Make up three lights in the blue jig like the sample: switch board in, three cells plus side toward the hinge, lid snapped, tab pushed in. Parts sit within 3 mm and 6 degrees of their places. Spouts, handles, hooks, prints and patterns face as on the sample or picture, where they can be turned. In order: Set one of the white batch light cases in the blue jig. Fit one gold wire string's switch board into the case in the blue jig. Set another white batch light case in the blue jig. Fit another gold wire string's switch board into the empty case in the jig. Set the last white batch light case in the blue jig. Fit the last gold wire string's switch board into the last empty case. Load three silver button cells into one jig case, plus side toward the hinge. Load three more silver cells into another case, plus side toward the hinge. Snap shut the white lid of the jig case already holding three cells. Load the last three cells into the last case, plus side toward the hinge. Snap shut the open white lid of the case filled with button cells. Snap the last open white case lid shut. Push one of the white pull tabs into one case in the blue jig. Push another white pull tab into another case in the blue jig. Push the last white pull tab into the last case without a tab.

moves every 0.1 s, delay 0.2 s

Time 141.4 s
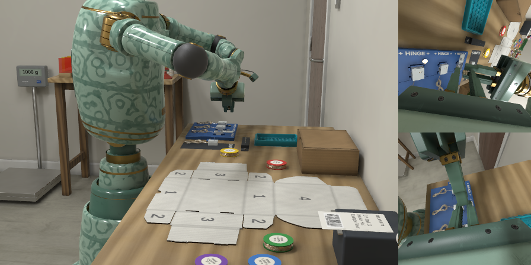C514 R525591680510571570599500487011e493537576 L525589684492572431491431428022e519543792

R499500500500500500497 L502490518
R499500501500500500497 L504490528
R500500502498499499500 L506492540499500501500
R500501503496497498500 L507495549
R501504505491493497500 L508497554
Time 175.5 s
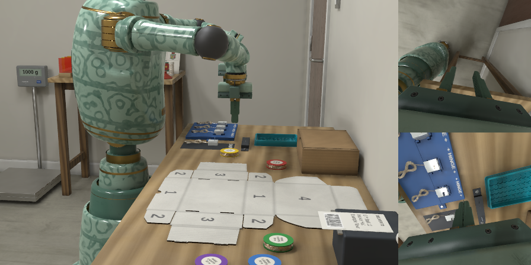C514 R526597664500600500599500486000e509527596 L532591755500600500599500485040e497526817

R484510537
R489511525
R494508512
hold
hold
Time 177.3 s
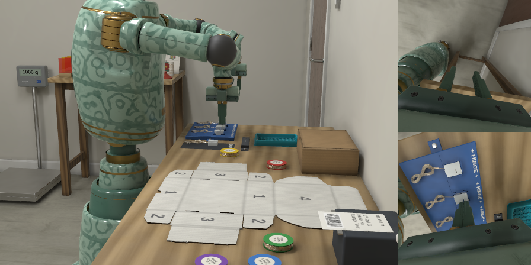C514 R519604681500600500599500486000e514534611 L532591755500600500599500485040e497526817

R500503500
hold
R500501500
hold
hold
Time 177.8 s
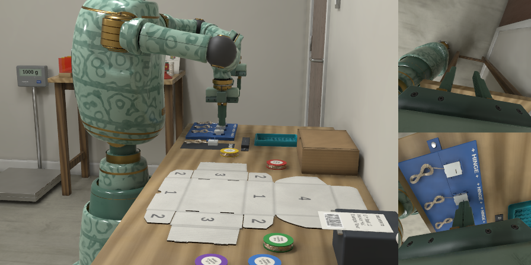C514 R519605682500600500599500486000e514534612 L532591755500600500599500485040e497526817

R499502500
R499504500
R499506500
R500507500
R500506499
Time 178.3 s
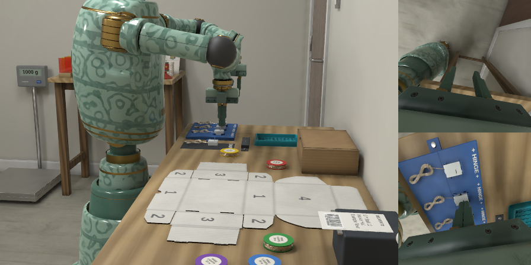C514 R519606682500600500599500486000e514535612 L531591755500600500599500485040e497526817

R500506499
hold
R500505499
R500503499
R500500499500500501510
hold
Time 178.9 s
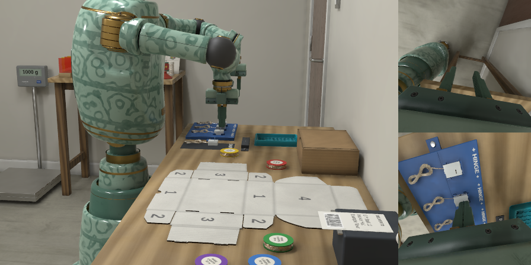C514 R519606682500600500599500486000e514535612 L531591755500600500599500485040e497527817

hold
R499500500
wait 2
R499498500
R500492499e500499499
R501485497
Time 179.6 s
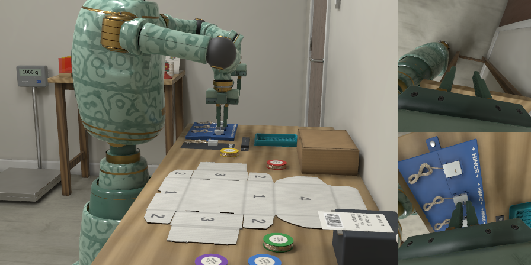C514 R519606681499600500599501486010e514535611 L532591755500600500599500485040e497526817

R504482486
R509482473
R513489459
R516496451
R517500447499500500500
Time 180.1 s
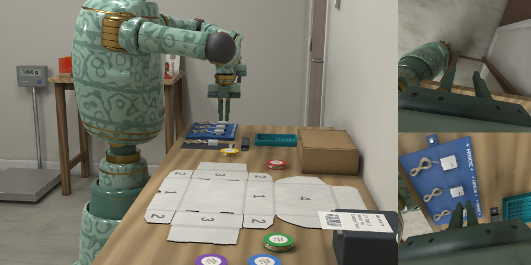C514 R522599674500600500599500486010e511530601 L532591755500600500599500485040e497527817

R518500447
R518501447
R517504448
R514510456
R511515466
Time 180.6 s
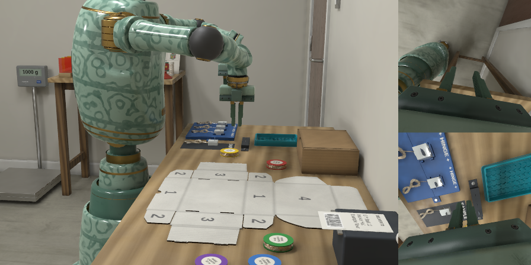C514 R531599645500600500599500486010e499526581 L532591755500600500599500485040e497527817

R506512481
R502505493
R500501499500499499500
hold
R499499500500500500500
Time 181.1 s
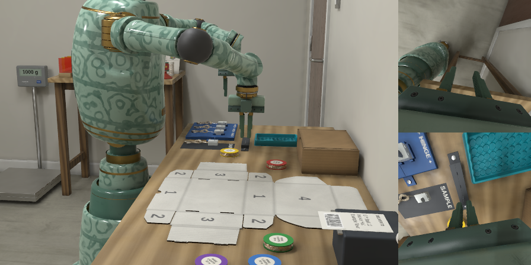C514 R535604633500600500599500486010e496528577 L532591755500600500599500485040e497527817

R500499500
hold
hold
hold
R499501500
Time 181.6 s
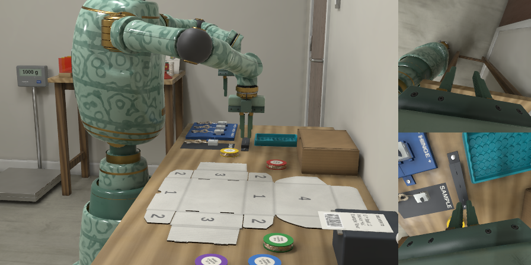C514 R536604633500600500599500487010e496528577 L532591755500600500599500485040e497527817

R499504501500501500500
R499508501
R500512500
R500511500
R500509500
hold
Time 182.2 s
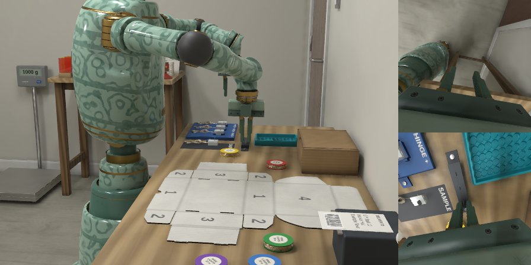C514 R535608633500600500599500486010e496530578 L532591755500600500599500485040e497527817

hold
hold
R499501500500500500490
hold
hold
hold
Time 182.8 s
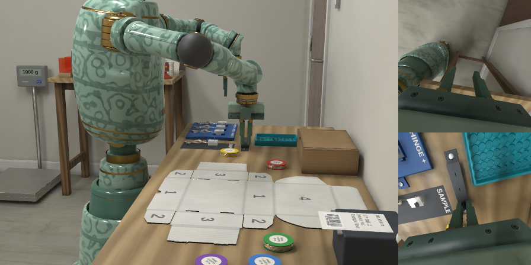C514 R535609633500600500599500486000e496531578 L531591755500600500599500485040e497527817

R501500500
R500494500
R500485501
R499473508
R496468518
R492477533
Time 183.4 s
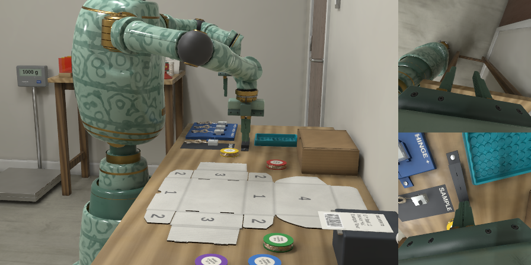C514 R535603635500600500599500486000e496528578 L532591755500600500599500485040e497527817

R490490546
R488498553
R487499555
R487499555
R488499555
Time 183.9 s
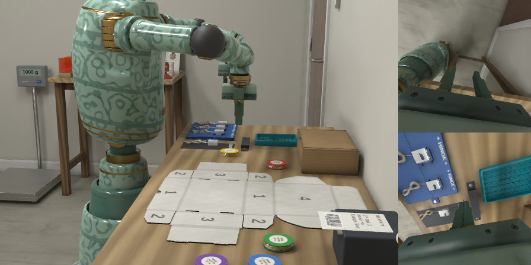C514 R530597658500600499599500486000e507527592 L532591755500600500599500485040e497527817

R488500555
R488501555
R488505553
R489509549
R492511535e502514533
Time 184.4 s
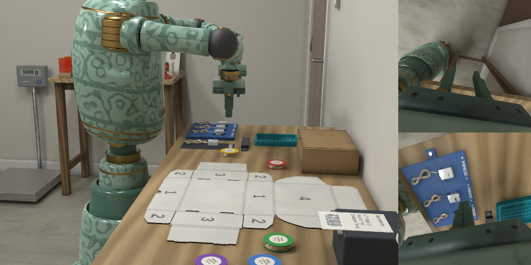C514 R524598687500600499599500486000e516530617 L532591755500600500599500485040e497527817

R495509520
R498505508
hold
R500500500
hold
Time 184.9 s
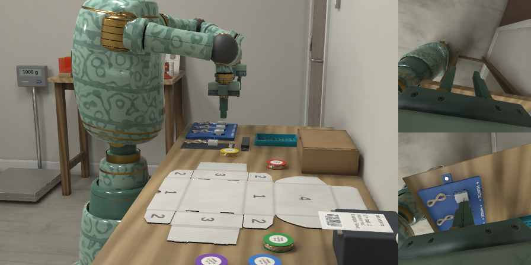C514 R522602698500600500599500486000e516534628 L532591755500600500599500485040e497526817

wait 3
R499502500
R499504499
R499504499
R500502499
R500502500
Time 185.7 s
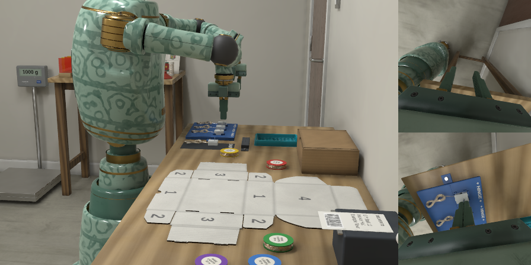C514 R522603698500600500599500486000e516535627 L532591755500600500599500485040e497526817

R500502500
R499502500
R499501500
R499502500
R499502500
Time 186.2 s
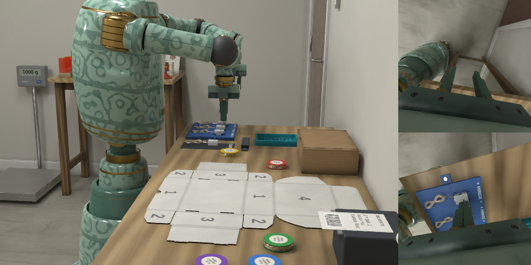C514 R522604698500600500599500486000e516535627 L532591755500600500599500485040e497526817

R500502500
R500502500
hold
hold
hold
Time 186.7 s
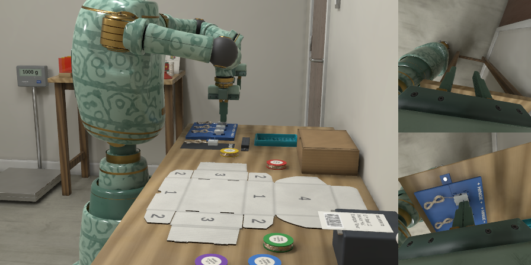C514 R522605698500600500599500486000e516536628 L532591755500600500599500485040e497526817

R500501500
R500503500
R499505500
R499507500
R499506500
hold
